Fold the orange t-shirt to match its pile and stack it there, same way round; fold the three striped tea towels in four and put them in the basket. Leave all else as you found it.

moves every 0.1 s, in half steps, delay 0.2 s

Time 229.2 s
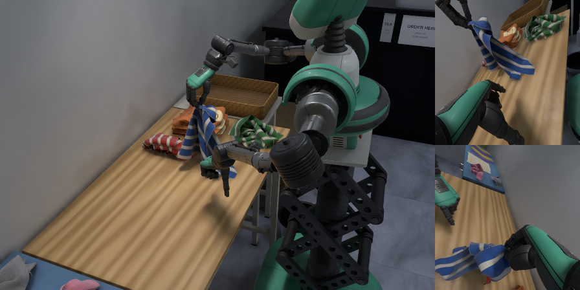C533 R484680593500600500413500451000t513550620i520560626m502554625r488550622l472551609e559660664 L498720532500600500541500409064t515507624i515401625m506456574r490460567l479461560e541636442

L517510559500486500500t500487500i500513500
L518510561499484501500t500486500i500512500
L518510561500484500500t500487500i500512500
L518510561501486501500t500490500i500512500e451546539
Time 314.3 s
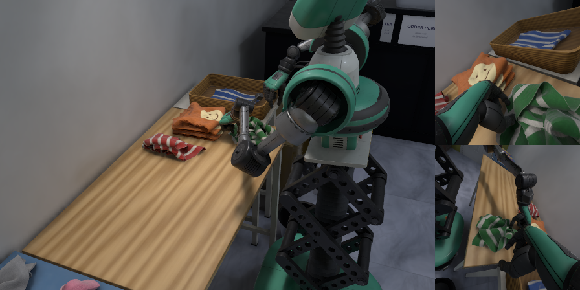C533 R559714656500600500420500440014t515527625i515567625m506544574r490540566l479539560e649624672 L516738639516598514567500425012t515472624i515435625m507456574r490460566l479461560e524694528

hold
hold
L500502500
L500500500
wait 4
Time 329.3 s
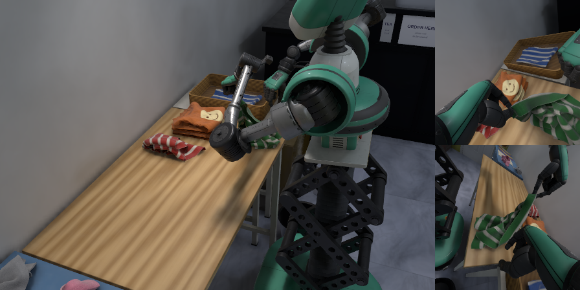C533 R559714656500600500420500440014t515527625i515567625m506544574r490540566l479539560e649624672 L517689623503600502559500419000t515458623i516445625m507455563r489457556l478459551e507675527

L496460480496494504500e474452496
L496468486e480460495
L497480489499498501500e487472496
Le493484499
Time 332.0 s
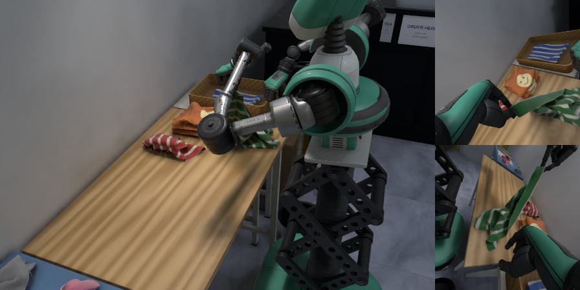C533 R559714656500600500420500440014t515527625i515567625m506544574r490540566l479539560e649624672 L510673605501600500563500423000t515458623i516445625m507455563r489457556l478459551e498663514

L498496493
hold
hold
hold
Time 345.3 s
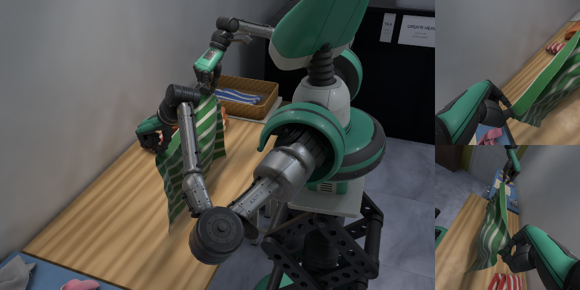C533 R492658571500600500432500427000t516542622i516556624m507545563r490543556l478542551e576639624 L458658483500600500584501445000t515458623i516445625m507455563r489457556l478459551e495650395

B500530500
B500522500
B500513500
hold
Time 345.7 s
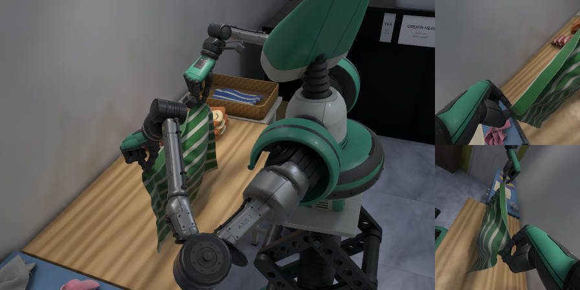C533 R486658557500600500432500427000t516542622i516556624m507545563r490543556l478542551e571639612 L452658469500600501584501445000t515458623i516445625m507455563r489457556l478459551e490650382

R503500505
hold
hold
hold
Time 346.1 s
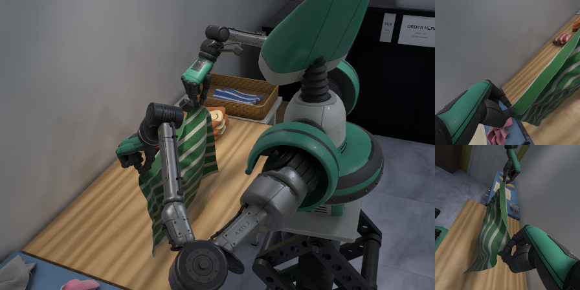C533 R486658555500600500432500427000t516542622i516556624m507545563r490543556l478542551e570639611 L452658468500600500584501445000t515458623i516445625m507455563r489457556l478459551e490650381

hold
hold
R501510501 L501508496500498500500
R504520501 L501520490500494500500
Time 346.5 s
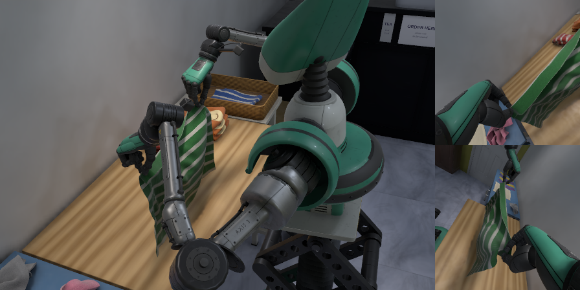C533 R486658555500600500432500427000t516542622i516556624m507545563r490543556l478542551e570639611 L452658467500600500584501445000t515458623i516445625m507455563r489457556l478459551e490650381

R504532498 L499534483500490500500
R500540500501500501500 L495542479500488500500
R490546505503500503500 L485544487
R481544510503500505500 L476542500
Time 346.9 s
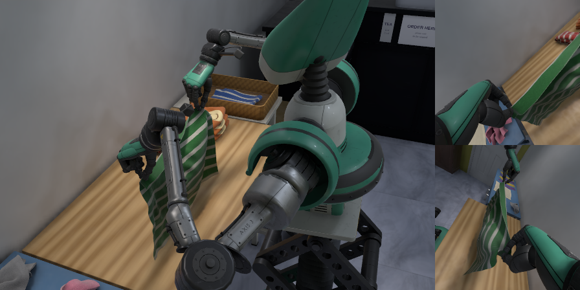C533 R486663555500600500432500427000t516542622i516556624m507545563r490543556l478542551e572640611 L452664465500600500586500450000t515458623i516445625m507455563r489457556l478459551e495648376

R470538513503500508500 L465536512
R461530516503500511500 L460530518
R457526518505500512500 L456526519
R456524519505500512500 L454524518
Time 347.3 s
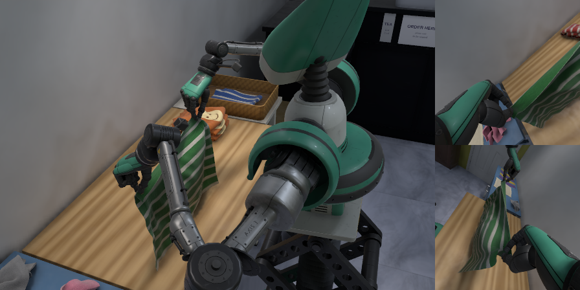C533 R481672557495600502432498427000t516542622i516556624m507545563r490543556l478542551e571643610 L446672465500600500587500451000t515458623i516445625m507455563r489457556l478459551e494652378

R456522517503500511500 L454522518
R457524518505500510500 L454522518
R457528518505500510500 L454526518
R457528518503500511500 L457530518
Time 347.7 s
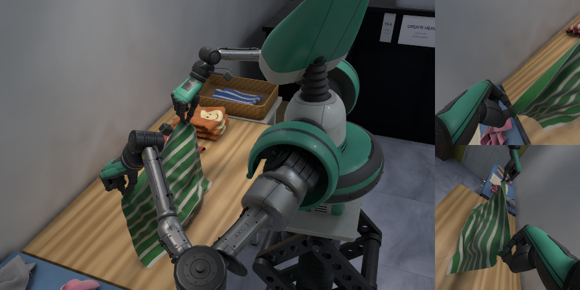C533 R471677561487599505432495426000t516542622i516556624m507545563r490543556l478542551e567646610 L436678469500600500587500451000t515458623i516445625m507455563r489457556l478459551e489659384

R461530516503502508500e484508497 L458530516
R463532515503502508500e483506495 L458530516
R461532516503500508500 L460532515
R461534516503500508500 L461532516
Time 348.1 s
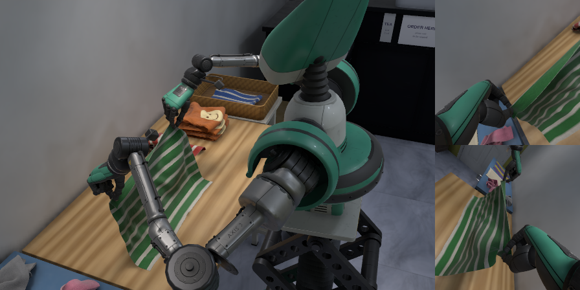C533 R462684565481598508432493427000t516542622i516556624m507545563r490543556l478542551e563648609 L426684473500600500587500451000t515458623i516445625m507455563r489457556l478459551e486663391

R461534516503500508500 L461534516
R461534516503500508500 L458532516
R461534516503500508500 L458534516
R463534515503500508500 L461534516
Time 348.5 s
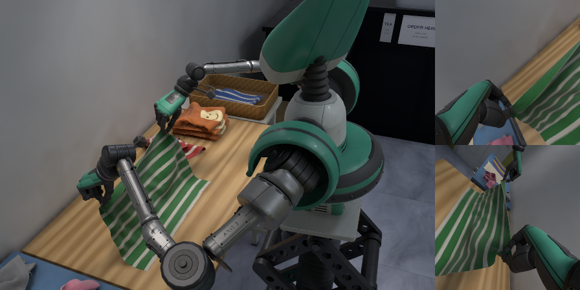C533 R453691568476597509433490426000t516542622i516556624m507545563r490543556l478542551e559652607 L418691476500600500587500451000t515458623i516445625m507455563r489457556l478459551e483667396

R463536515503500505500 L461532516
R463534515503500505500 L461534516
R463534515 L463536515
R464536516502500504500 L463536515
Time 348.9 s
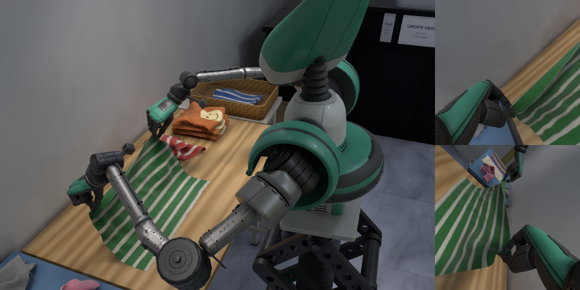C533 R444699571471595511434489426000t516542622i516556624m507545563r490543556l478542551e553656604 L409699480500600500587500451000t515458623i516445625m507455563r489457556l478459551e481670403

R463536515502500504500 L463534515
R463536515502502504500 L461534516
R464536516502502504500 L461536516
R464536516502500504500 L463536515
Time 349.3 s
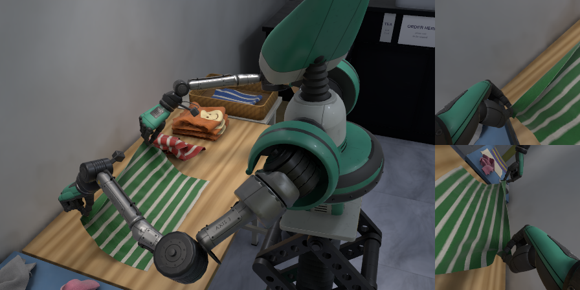C533 R436707574469594512434488426000t516542622i516556624m507545563r490543556l478542551e547660600 L401707483500600500587500451000t515458623i516445625m507455563r489457556l478459551e478672410

R465532515502500504500 L467532513
R471526512502500504500e475508483 L471526512
R479520508 L476518508501498501500
R486512506 L485512505
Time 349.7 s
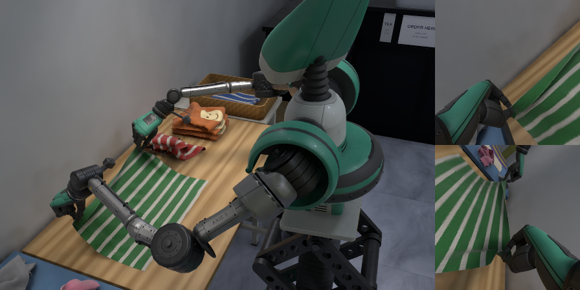C533 R427715578466593513434486426000t516542622i516556624m507545563r490543556l478542551e541663595 L392715486500600500587500451000t515458623i516445625m507455563r489457556l478459551e476673418

R495506503501500501500 L493506502
R499502501
hold
hold
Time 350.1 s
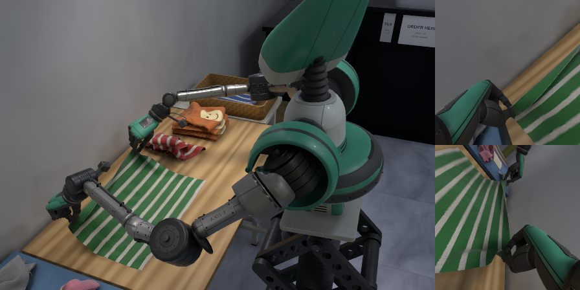C533 R425717579465593513435486426000t516542622i516556624m507545563r490543556l478542551e539664594 L390717487500600500588500452000t515458623i516445625m507455563r489457556l478459551e476673420

L500500500
hold
R501498501
R503498503
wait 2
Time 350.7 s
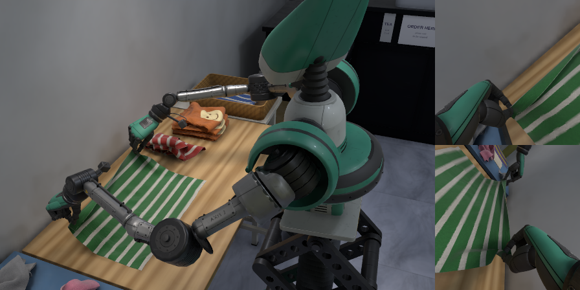C533 R425717579465593514435486426000t516542622i516556624m507545563r490543556l478542551e539664594 L390717487500600500588500452000t515458623i516445625m507455563r489457556l478459551e476673420

hold
hold
R508496497500500503500 L508498497
R519494493502500504500 L518496492
R532492488503500505500 L528492487
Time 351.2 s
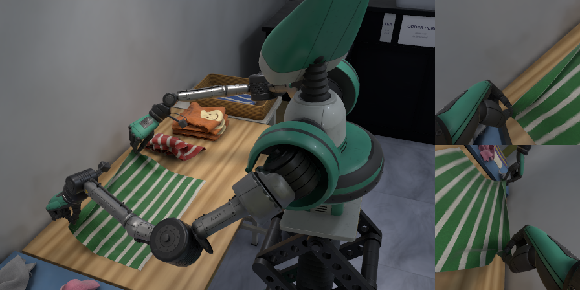C533 R426717579464592514435486426000t516542622i516556624m507545563r490543556l478542551e540664595 L390717487500600500588500452000t515458623i516445625m507455563r489457556l478459551e476673420

R542490484503500508500 L535490485
R544490481502500510500 L537490485e511498461
R543488482502500510500 L537490485
R543490482503500508500 L537492485
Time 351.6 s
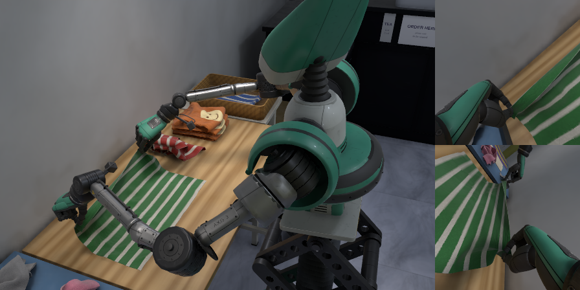C533 R434715576459590516435484425000t516542622i516556624m507545563r490543556l478542551e549663600 L397715484499600500588501452000t515458623i516445625m507455563r489457556l478459551e479674412

R543492482503500508500 L539494484
R544496481503500508500 L539496484
R544500483505500510500e543488515 L540500482
R544506483505500510500 L541506481
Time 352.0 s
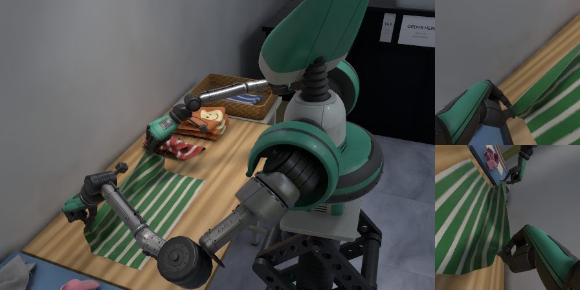C533 R443713572453587518436481425000t516542622i516556624m507545563r490543556l478542551e560662604 L405714481499600500588501452000t515458623i516445625m507455563r489457556l478459551e482674405

R543506482502500510500 L543510482
R544510481502500510500 L542510484499502499500
R541510481505500510500 L540510482
R540514482503500508500 L540514482
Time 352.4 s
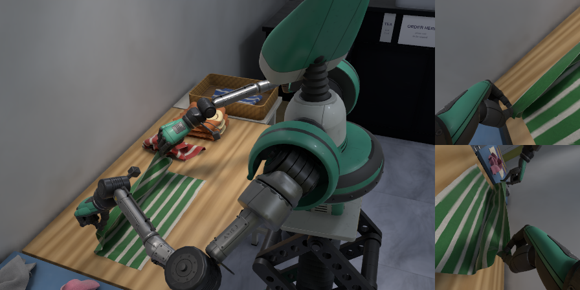C533 R452714569447582520438478425000t516542622i516556624m507545563r490543556l478542551e569661606 L414716477499600500587500451000t515458623i516445625m507455563r489457556l478459551e487674397

R537518482503500508500 L537520482
R535524485505500507500 L535526485
R533528487503500505500 L533528487
R530530487502500507500 L533530487
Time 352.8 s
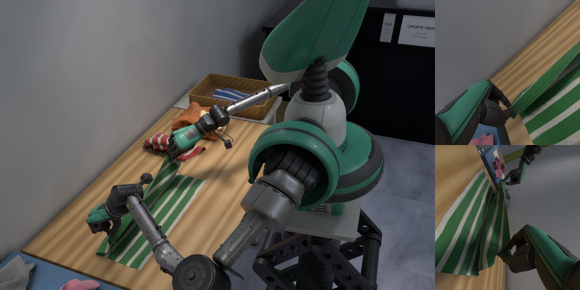C533 R460718565442578523439477424000t516542622i516556624m507545563r490543556l478542551e577664606 L423720474499600500587500451000t515458623i516445625m507455563r489457556l478459551e491673391

R530530487503500505500 L532532486
R530532487502500504500 L529534486
R526532489 L526534489501500499500
R519532490501500501500 L522532490
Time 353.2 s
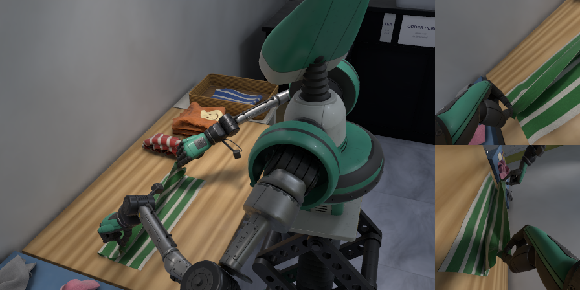C533 R467724562439575524440475424000t516542622i516556624m507545563r490543556l478542551e583668604 L429727471500600500587500451000t515458623i516445625m507455563r489457556l478459551e496673387

R515528492501500501500 L518530492
R514522494 L514524494
R511514497501500501500 L510516495
hold
